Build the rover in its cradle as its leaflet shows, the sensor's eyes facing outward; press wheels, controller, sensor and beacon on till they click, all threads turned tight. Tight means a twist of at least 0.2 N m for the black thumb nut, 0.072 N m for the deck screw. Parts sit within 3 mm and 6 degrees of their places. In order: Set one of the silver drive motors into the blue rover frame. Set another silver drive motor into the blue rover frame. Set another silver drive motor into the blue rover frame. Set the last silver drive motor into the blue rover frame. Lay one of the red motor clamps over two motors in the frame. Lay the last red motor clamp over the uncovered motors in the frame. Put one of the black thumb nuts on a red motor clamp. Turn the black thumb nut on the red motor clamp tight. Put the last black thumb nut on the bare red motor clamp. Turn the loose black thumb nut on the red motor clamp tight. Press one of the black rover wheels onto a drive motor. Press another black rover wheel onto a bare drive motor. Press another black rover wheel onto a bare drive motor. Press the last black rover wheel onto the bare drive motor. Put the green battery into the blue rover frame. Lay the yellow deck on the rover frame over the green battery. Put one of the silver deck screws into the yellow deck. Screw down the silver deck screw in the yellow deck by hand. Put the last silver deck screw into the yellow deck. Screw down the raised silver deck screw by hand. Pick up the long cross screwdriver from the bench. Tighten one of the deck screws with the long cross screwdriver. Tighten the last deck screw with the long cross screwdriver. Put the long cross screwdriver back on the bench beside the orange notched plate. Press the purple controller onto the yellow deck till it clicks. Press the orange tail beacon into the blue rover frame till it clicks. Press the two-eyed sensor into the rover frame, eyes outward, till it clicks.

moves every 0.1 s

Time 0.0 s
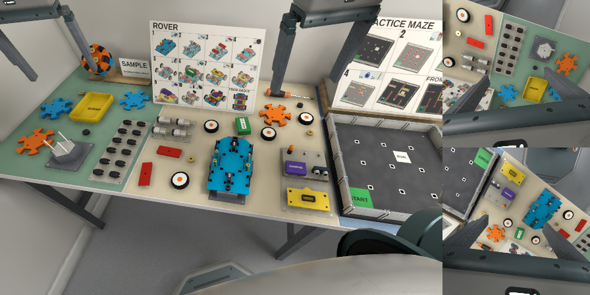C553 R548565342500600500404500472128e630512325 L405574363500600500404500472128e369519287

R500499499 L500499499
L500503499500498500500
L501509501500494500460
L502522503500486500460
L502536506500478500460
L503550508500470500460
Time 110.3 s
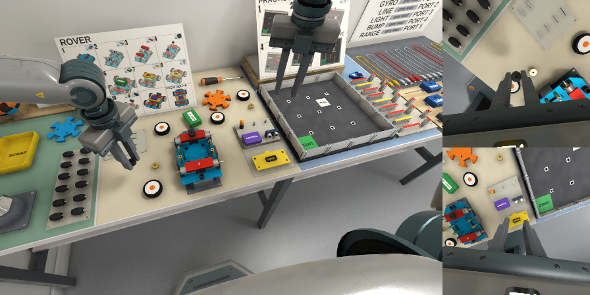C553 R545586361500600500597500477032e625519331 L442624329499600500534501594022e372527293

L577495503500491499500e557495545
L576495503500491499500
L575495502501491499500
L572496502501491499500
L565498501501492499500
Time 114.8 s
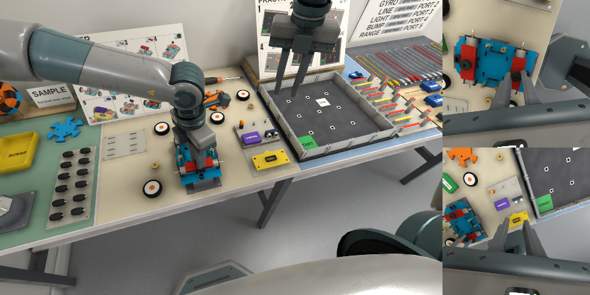C553 R545586361500600500597500477032e625519331 L486626331500600500552500414023e407532316

L499501499500574501500
L499501499500575501500e501504501
L499500499500574500500
L499500499500574500500
L500500499500574501500
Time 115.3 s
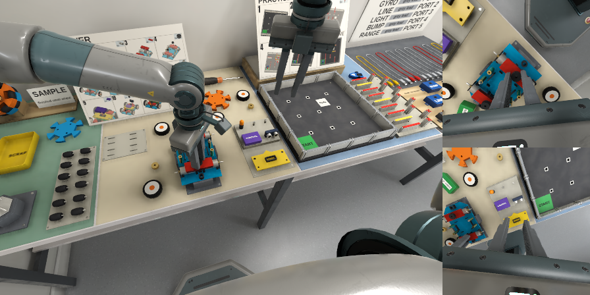C553 R545586361500600500597500477032e625519331 L486626331500600501453501412023e406534316

L500500499500575501500e502504501
L500500499500575501500
L500500498500574501500
L499500498500574501500e502503501
L499500498500574501500
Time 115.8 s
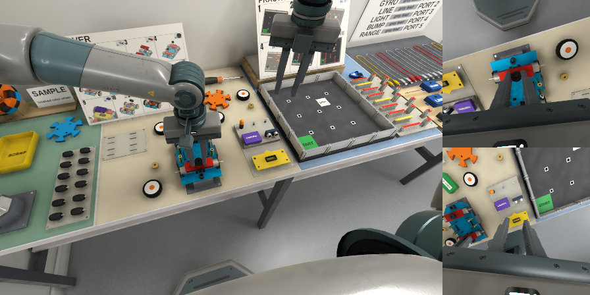C553 R545586361500600500597500477032e625519331 L486626331500600501400500495023e406534316

L499500498500574501500
L499500498500574501500
L499500498500574501500e503501501
L499500498500573501500
L499500498500557501500
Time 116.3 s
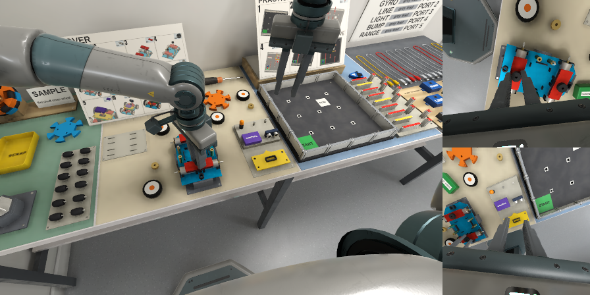C553 R545586361500600500597500477032e625519331 L486626331500600500445500584023e406535316

L499500498500535501500
hold
hold
hold
hold
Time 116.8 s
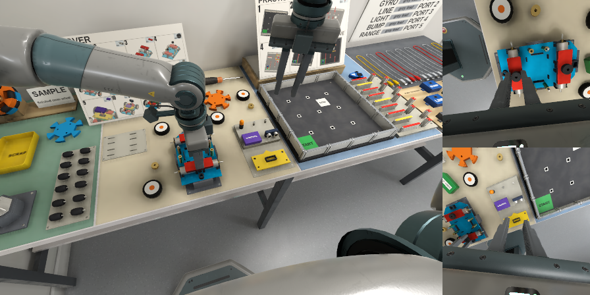C553 R545586361500600500597500477032e625519331 L486626331500600500473500596023e406535316

L499500498500487500510
L499500498500473500500
L499499499500455500500
L500499499500441500500e500497500
L500499499501432500500
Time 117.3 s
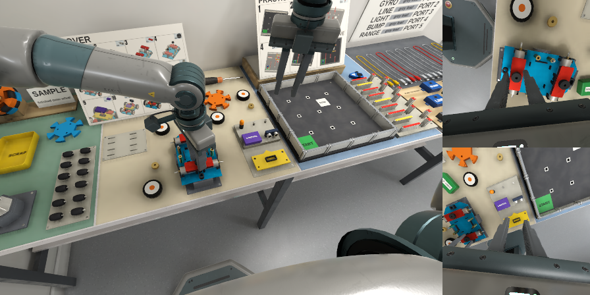C553 R545586361500600500597500477032e625519331 L486626331500600500437500578033e406535316

L500499499501428500500
L499499499500426500500
L499499499500426499500
L499499499500426499500e501499500
L499499499500426500500
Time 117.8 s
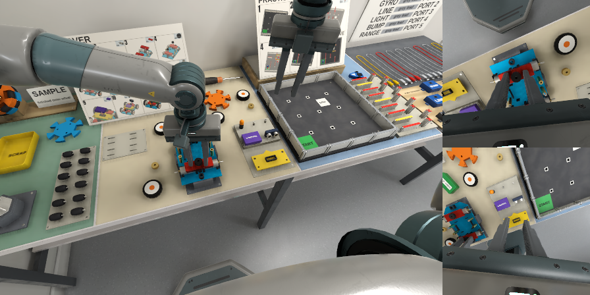C553 R545586361500600500597500477032e625519331 L486626331500600500401500486033e406535316

L499498499500426500500
L499499499500426500500
L499499499501426500500e501497500
L499499499501426500500
L500499499501426500500
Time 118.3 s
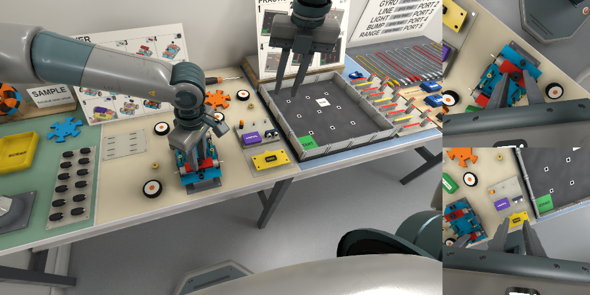C553 R545586361500600500597500477032e625519331 L486626331499600500462500408033e407533316

L500499499500426499500e502497500
L500499499500426499500
L499499499501426499500
L499499498501426500500
L499499498500426500500
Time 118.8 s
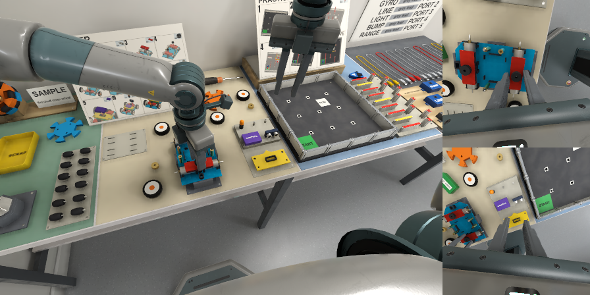C553 R545586361500600500597500477032e625519331 L486626331500600500560501420033e407532316

L500499499500426500500e501496500
L500499499500425500500
L499499499501426500500
L499499499501426500500
L499499499501426500500e501496500
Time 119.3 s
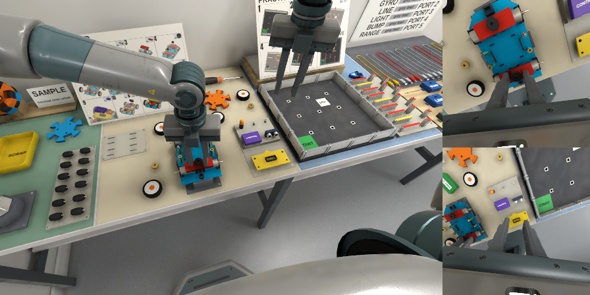C553 R545586361500600500597500477032e625519331 L486626331500600500599500512033e408530316

L499499499500426500500
L500499499500426500500
L500500499500426500500e501496500
L500500499500426500500
L499499498500442500500
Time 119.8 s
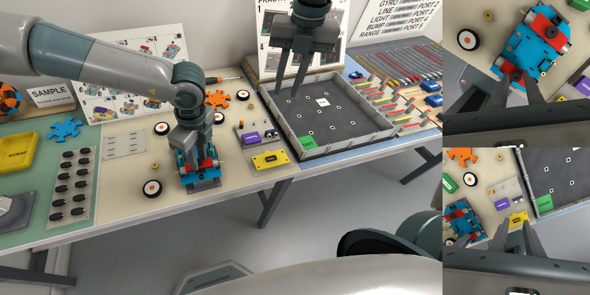C553 R545586361500600500597500477032e625519331 L486626331500600500540500592033e409528316

L499499498500465500500
hold
hold
hold
hold
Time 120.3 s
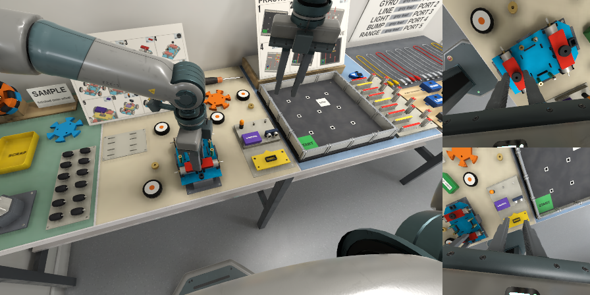C553 R545586361500600500597500477032e625519331 L486626331500600500510500599033e409528316

L500499499501512500485
L500499499501526500500
L500499499501545500500
L499499499500559500500e498504500
L499499499500568500500
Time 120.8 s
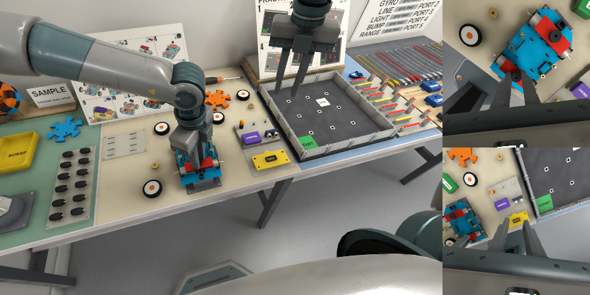C553 R545586361500600500597500477032e625519331 L486626331499600501549500587023e409529316

L499499499500572500500
L499499499500574500500e497505500
L499499499500574500500
L500499499500574500500
L500499499500574500500e498504500
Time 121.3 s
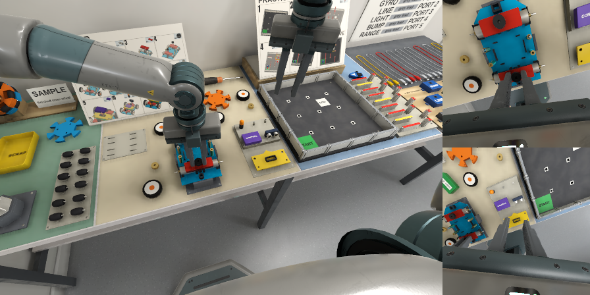C553 R545586361500600500597500477032e625519331 L486626331500600501600500503023e407531316

L500499499501574500500
L500499499501574500500
L500499499501574500500
L500499499501574500500e498504500
L500499499501574500500
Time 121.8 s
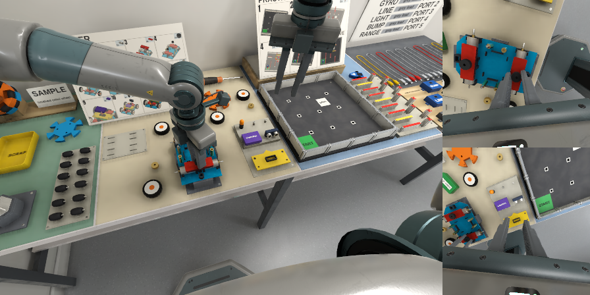C553 R545586361500600500597500477032e625519331 L487626331501600501554500416023e407532316

L500499499501574501500
L500499499501574501500
L500499499501574501500e501503501
L500499499501575500500
L500499499500575500500
